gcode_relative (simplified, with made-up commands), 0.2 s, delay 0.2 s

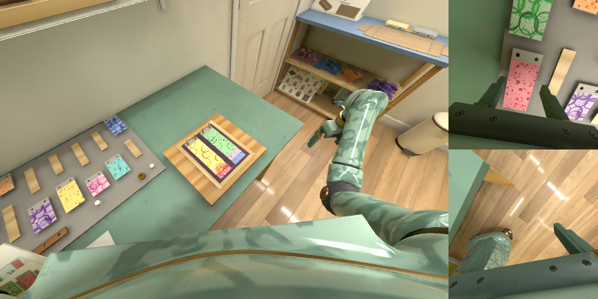R 439 -457 16, 0 0 -100, 0 -100 0, 110. L 203 693 54, 0 0 -100, 64 -77 0, 65. Base. Camera 143 -7 532, 51 -6 -86, -11 -99 0

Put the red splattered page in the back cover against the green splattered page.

T2 G91 G1 X0.2 Y0.6 Z-1.3
